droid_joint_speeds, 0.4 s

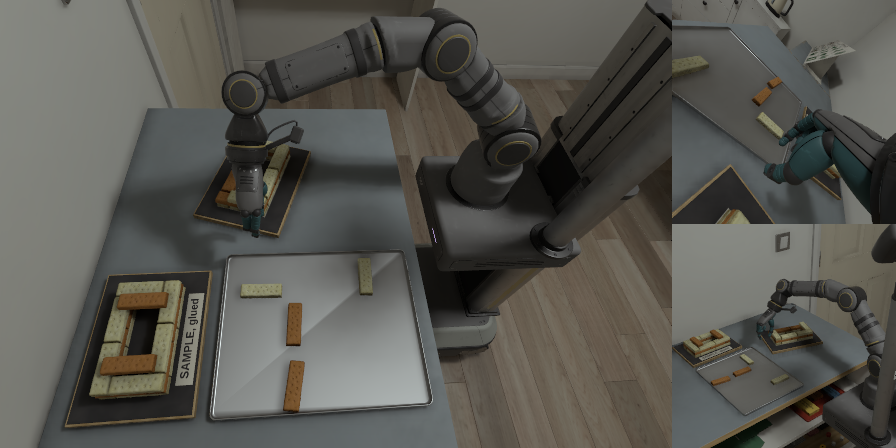R joints 6 40 21 67 26 67 -84, 553 162 86, 0 1 -100, 11 99 1, 19, tips 13 18 104, 13 61 105, 6 37 62. Torso joints 469. Base. Camera 472 525 631, -9 -54 -83, -100 7 6

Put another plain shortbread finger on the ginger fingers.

[-0.34, 0.32, 0.02, -0.26, -0.11, -0.13, 0.11, 0.77, 0.000, 0.000, 0.000, 0.000, 0.000, 0.000, 0.000, 0.000, 0.000, 0.000, 0.000, 0.000, 0.000]
